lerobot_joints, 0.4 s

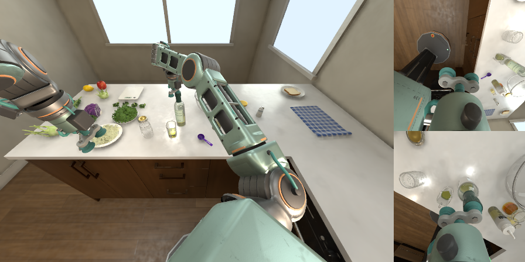R joints 118 19 19 39 65 -63 105, 671 -441 1157, 3 1 -100, 7 -100 -1, 0. L joints 144 4 66 89 57 -56 38, 460 -25 1291, -4 -15 -99, 55 -83 11, 40. Torso joints 761. Camera 105 -56 1563, 49 -49 -72, -71 -71 0
{"right_j1.pos": 117.8, "right_j2.pos": 18.7, "right_j3.pos": 18.6, "right_j4.pos": 39.3, "right_j5.pos": 65.1, "right_j6.pos": -63.2, "right_j7.pos": 105.1, "right_grip.pos": 0, "left_j1.pos": 144.1, "left_j2.pos": 4.2, "left_j3.pos": 65.7, "left_j4.pos": 89.4, "left_j5.pos": 56.9, "left_j6.pos": -56.4, "left_j7.pos": 37.6, "left_grip.pos": 100, "t1.pos": 761.2}

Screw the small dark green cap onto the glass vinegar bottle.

{"right_j1.pos": 116.9, "right_j2.pos": 17.0, "right_j3.pos": 13.8, "right_j4.pos": 36.3, "right_j5.pos": 63.2, "right_j6.pos": -69.7, "right_j7.pos": 105.4, "right_grip.pos": 100, "left_j1.pos": 144.0, "left_j2.pos": 4.1, "left_j3.pos": 65.7, "left_j4.pos": 89.3, "left_j5.pos": 56.9, "left_j6.pos": -56.5, "left_j7.pos": 37.6, "left_grip.pos": 100, "t1.pos": 761.0}
